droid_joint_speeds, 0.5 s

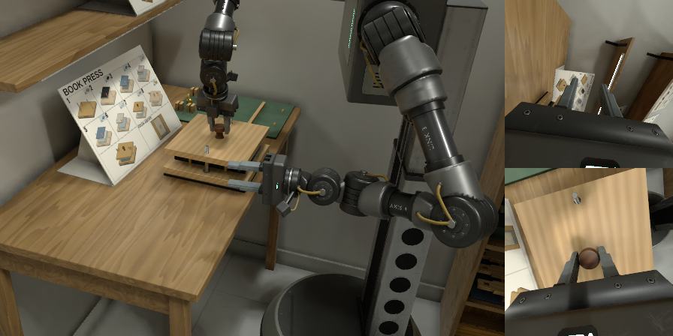R joints 94 -7 -126 90 -69 10 -72, 455 -76 125, -7 -27 -96, -97 23 1, 35. L joints -35 38 -24 132 31 -5 106, 379 295 198, 99 -16 -5, 5 1 100, 40. Torso joints 823. Base. Camera 294 1355 854, 3 -86 -51, -100 -7 6

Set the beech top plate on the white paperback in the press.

[-0.01, 0.00, -0.01, -0.02, 0.01, 0.00, -0.01, 0.45, 0.00, 0.00, 0.00, 0.00, 0.00, -0.01, 0.00, 0.64, -0.001, 0.000, 0.000, 0.000]
